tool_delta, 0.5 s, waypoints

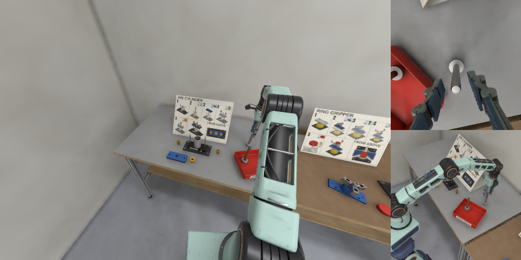R 386 586 637, 0 100 -1, 29 1 96, 44. Base. Camera 716, 0 67 75, 100 0 0

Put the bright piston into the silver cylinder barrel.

R500500502499499500464 B500500500
